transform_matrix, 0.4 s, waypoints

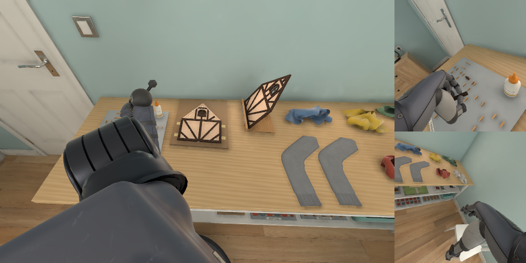R 324 -487 408, 0 0 -100, 100 0 0, 96, tips 15 -12 123, 21 106 124, 4 106 125, -13 107 122, -28 104 102. L 175 664 110, 14 13 -98, 55 -83 -3, 0, tips 17 -35 106, 19 -55 108, 7 -43 69, -10 -41 61, -21 -40 55. Base. Head 55 50. Camera 94 63 654, 37 52 -77, 82 -58 0
right matrix: 0.000 1.000 0.000 0.324 1.000 0.000 -0.001 -0.487 -0.001 0.000 -1.000 0.408; gripper: 0.096; thumb: 0.015 -0.012 0.123; index: 0.021 0.106 0.124; middle: 0.004 0.106 0.125; ring: -0.013 0.107 0.122; little: -0.028 0.104 0.102
left matrix: 0.821 0.554 0.138 0.175 0.540 -0.832 0.132 0.664 0.188 -0.033 -0.982 0.110; gripper: 0.000; thumb: 0.017 -0.035 0.106; index: 0.019 -0.055 0.108; middle: 0.007 -0.043 0.069; ring: -0.010 -0.041 0.061; little: -0.021 -0.040 0.055
base: 0.000 0.000 0.000
head: 0.956 0.874

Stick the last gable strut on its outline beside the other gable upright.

right matrix: 0.000 1.000 0.000 0.324 1.000 0.000 0.000 -0.487 0.000 0.000 -1.000 0.408
left matrix: 0.426 0.904 0.033 0.231 0.885 -0.424 0.193 0.651 0.188 -0.053 -0.981 0.096; thumb: 0.017 -0.037 0.105; index: 0.019 -0.052 0.107; middle: 0.006 -0.043 0.068; little: -0.021 -0.040 0.056
head: 0.955 0.873
